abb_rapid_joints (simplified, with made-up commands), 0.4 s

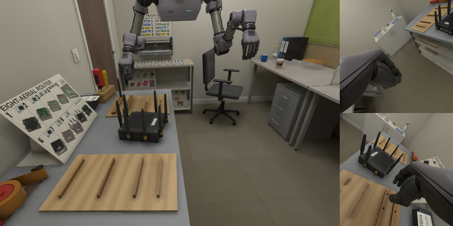R joints -22 20 131 2 -74 29, 358 -349 1073, 0 1 -100, 96 -26 0, 31, tips 15 24 124, 23 70 125, 5 70 125, -11 40 66, -27 38 59. L joints 8 12 127 20 -97 -3, 467 280 1167, 1 0 -100, -97 25 -1, 0, tips 14 -38 124, 21 -48 125, 5 -49 125, -11 -51 122, -29 -52 109. Torso joints 676. Base. Camera 1394 -258 1366, -88 11 -47, 14 99 -3
T_ROB_R: MoveAbsJ [-22.0,19.7,131.2,2.0,-74.0,28.7], v10, fine, tool0;
T_ROB_R: g_MoveTo 30.7;
T_ROB_R: Set_thumb [15.1,24.1,124.1];
T_ROB_R: Set_index [22.5,69.6,125.0];
T_ROB_R: Set_middle [5.0,70.0,125.0];
T_ROB_R: Set_ring [-11.3,40.1,65.9];
T_ROB_R: Set_little [-27.1,37.9,59.3];
T_ROB_L: MoveAbsJ [7.9,12.1,127.3,19.6,-96.7,-3.2], v10, fine, tool0;
T_ROB_L: g_MoveTo 0.0;
T_ROB_L: Set_thumb [13.8,-38.4,123.7];
T_ROB_L: Set_index [20.5,-48.4,124.9];
T_ROB_L: Set_middle [5.0,-49.1,125.0];
T_ROB_L: Set_ring [-11.1,-50.5,121.6];
T_ROB_L: Set_little [-29.1,-52.1,109.5];
Set_torso [676.1];
Set_base [0.0,0.0,0.0];

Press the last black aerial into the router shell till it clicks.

T_ROB_R: MoveAbsJ [-33.7,19.6,130.6,-18.2,-80.9,69.3], v300, fine, tool0;
T_ROB_R: g_MoveTo 30.6;
T_ROB_R: Set_thumb [15.2,24.0,124.1];
T_ROB_R: Set_index [22.1,69.7,125.0];
T_ROB_R: Set_middle [5.0,69.7,124.8];
T_ROB_R: Set_ring [-11.4,40.4,65.8];
T_ROB_R: Set_little [-27.2,38.0,59.3];
T_ROB_L: MoveAbsJ [7.9,11.8,127.3,19.2,-96.8,-3.4], v10, fine, tool0;
T_ROB_L: Set_thumb [14.6,-41.5,122.7];
T_ROB_L: Set_index [20.5,-51.2,124.8];
T_ROB_L: Set_middle [5.0,-48.5,124.4];
T_ROB_L: Set_ring [-11.6,-51.2,121.6];
T_ROB_L: Set_little [-29.1,-51.9,109.5];
Set_base [0.1,0.0,0.0];
